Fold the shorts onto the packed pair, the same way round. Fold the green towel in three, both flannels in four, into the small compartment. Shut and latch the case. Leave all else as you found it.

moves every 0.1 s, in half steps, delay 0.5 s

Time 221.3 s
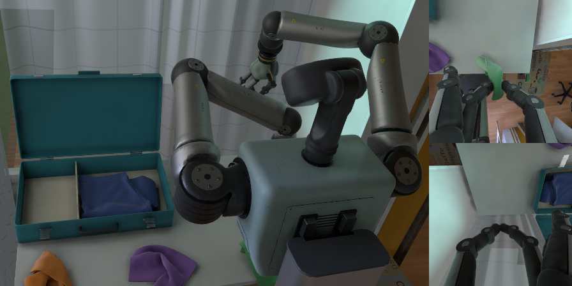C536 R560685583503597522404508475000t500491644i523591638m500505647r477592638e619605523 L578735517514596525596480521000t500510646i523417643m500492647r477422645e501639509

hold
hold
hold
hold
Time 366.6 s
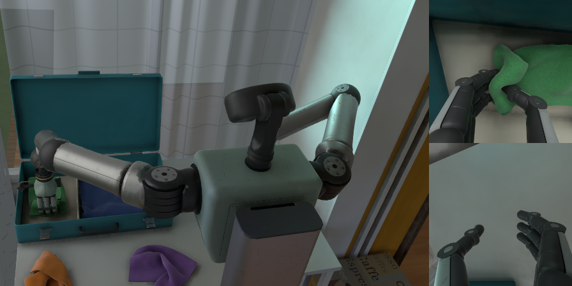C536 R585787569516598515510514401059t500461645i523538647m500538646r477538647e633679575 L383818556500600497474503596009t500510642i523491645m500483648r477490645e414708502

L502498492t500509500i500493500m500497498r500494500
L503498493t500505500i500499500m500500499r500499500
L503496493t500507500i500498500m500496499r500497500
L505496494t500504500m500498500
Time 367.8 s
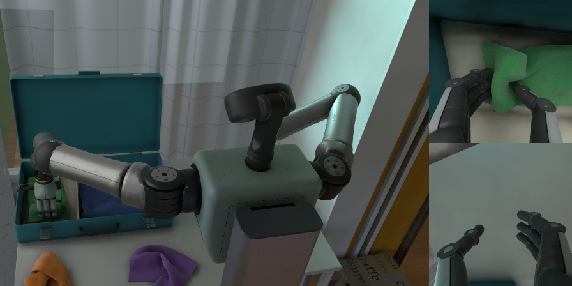C536 R585787569516598515510514401059t500461645i523538647m500538646r477538647e633679575 L383818553500600497474503596034t500527645i523476647m500476647r477476647e412707498

Lt500504500i500496500m500496500r500496500
L503498495t500501500i500499500m500499500r500499500
L503498493t500504500i500496500m500496500r500496500
L504496491t500501500i500499500m500499500r500499500
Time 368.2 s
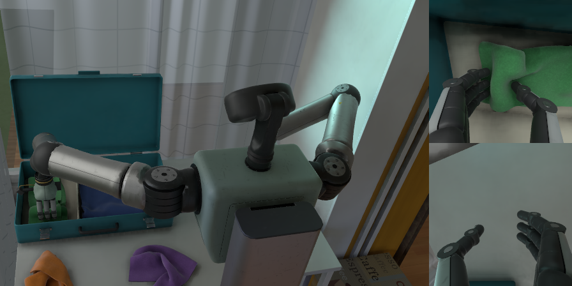C536 R585787569516598515510514401059t500461645i523538647m500538646r477538647e633679575 L384818551500600497474503596039t500529645i523473647m500472647r477473647e412707496

L503496493t500504500i500496500m500496500r500496500
L503498493t500501500i500499500m500499500r500499500
L505498494t500505500i500496500m500496500r500496500
L505496494t500507500i500494500m500494500r500494500
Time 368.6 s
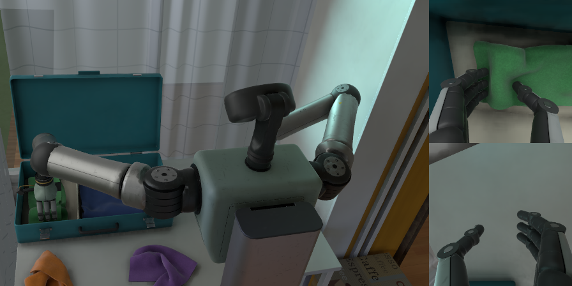C536 R585787569516598515510514401059t500461645i523538647m500538646r477538647e633679575 L384818551500600497474503596044t500531645i523470647m500470647r477470647e411707495

Lt500510500i500490500m500490500r500490500
Lt500509500
hold
hold
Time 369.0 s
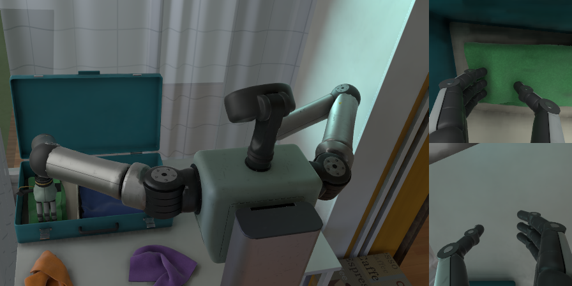C536 R585787569516598515510514401059t500461645i523538647m500538646r477538647e633679575 L384818549500600497474503596048t500533645i523468647m500468647r477467647e411706494

hold
hold
L503484499499500502500
L503466499500500504500
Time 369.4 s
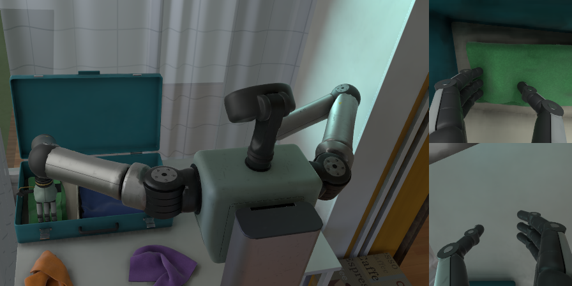C536 R585787569516598515510514401059t500461645i523538647m500538646r477538647e633679575 L385818549500600497474503596064t500541645i523460647m500460647r477460647e410706493

L503448499499500506500
L505436498497500505500
L508430497498500508500
L509428495499500511500
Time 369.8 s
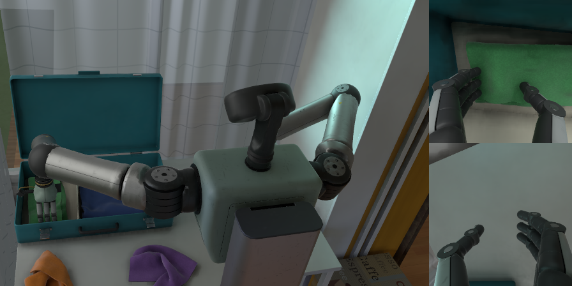C536 R585787569516598515510514401059t500461645i523538647m500538646r477538647e633679575 L385818549500600496474504596069t500544645i523458647m500458647r477458647e410706493

L512428493499500511500
L516430490500500509500
L520436487500500509500
L521438484500500509500
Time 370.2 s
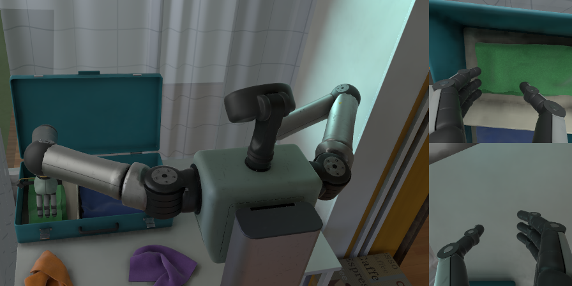C536 R585787569516598515510514401059t500461645i523538647m500538646r477538647e633679575 L385807549496600496473503596069t500544645i523458647m500458647r477458647e409701490

L523444480499500506500e497478479
L525452476497500505500e499476484
L523464480e500478487
L519474483499500502500
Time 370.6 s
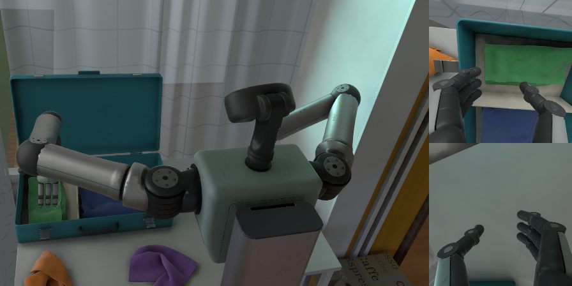C536 R585787569516598515510514401059t500461645i523538647m500538646r477538647e633679575 L387792547488599496473500596069t500544645i523458647m500458647r477458647e407695483

L511486490
hold
hold
hold
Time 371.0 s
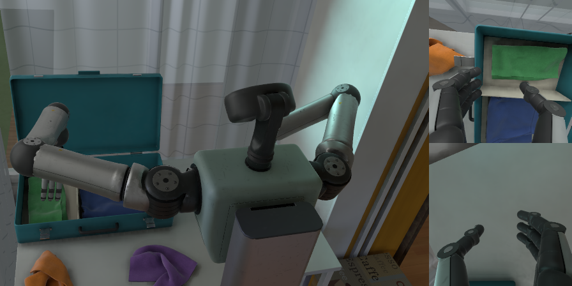C536 R585787569516598515510514401059t500461645i523538647m500538646r477538647e633679575 L392781543483599496474500596069t500544645i523458647m500458647r477458647e406691477

hold
B496499500
B484497499
B468495498
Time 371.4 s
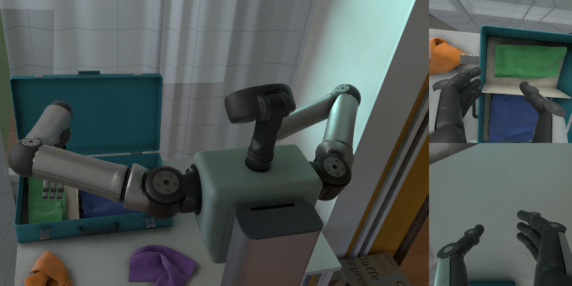C536 R585787569516598515510514401059t500461645i523538647m500538646r477538647e633679574 L393779542483598496474500596069t500544645i523458647m500458647r477458647e406689474

B457494497
B455493497
B463494497
B477496498
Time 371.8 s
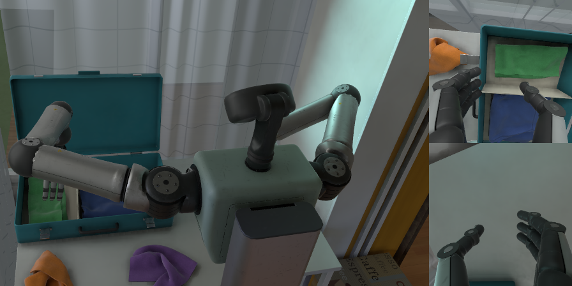C536 R585787568516598515510513401059t500461645i523538647m500538646r477538647e633679574 L393779541483598495474500596069t500544645i523458647m500458647r477458647e406689474

hold
hold
hold
hold
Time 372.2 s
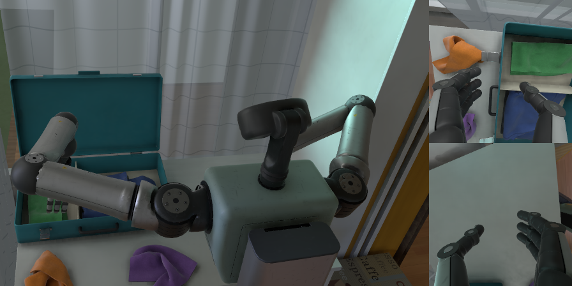C536 R594786550516597516509514401059t500461645i523538647m500538646r477538647e641678559 L402778524483598497474499597069t500544645i523458647m500458647r477458647e413689460

hold
hold
hold
hold
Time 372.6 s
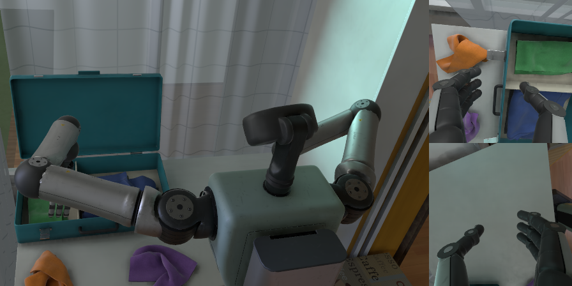C536 R595787549516598515509513401059t500461645i523538647m500538646r477538647e643679553 L403779524483598496475500597069t500544645i523458647m500458647r477458647e415689456

hold
hold
Lt500502500i500496500m500498500r500496500
Lt500510502i500486500m500490501r500486500
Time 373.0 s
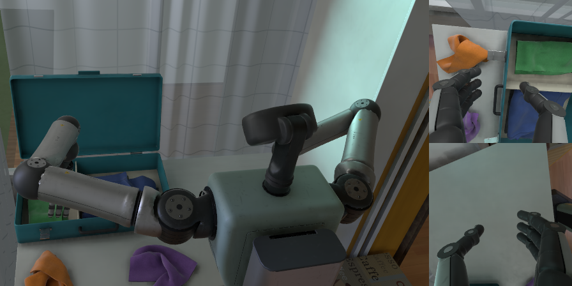C536 R595786547516598515509514401059t500461645i523538647m500538646r477538647e643679553 L403778522483598496475499597069t500544645i523458647m500458647r477458647e415689456

Lt500521503i500461495m500479502r500461495
Lt500524501i500450487m500474500r500450487
Lt500521499i500459486m500477498
Li500478488m500487498r500476487
